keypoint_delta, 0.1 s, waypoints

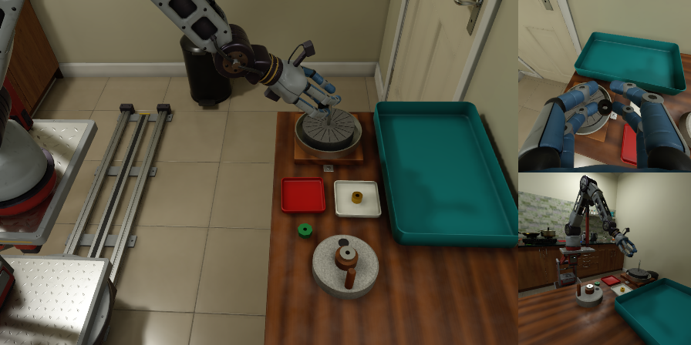R 118 607 744, 76 63 17, 21 0 -98, 16, tips 19 -16 147, 18 16 147, -18 18 147, -18 -17 147. Camera 1624, -4 75 66, 100 5 0

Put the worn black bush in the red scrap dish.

R475541441501501499500501490t500500500i500501500m500494498r500505499
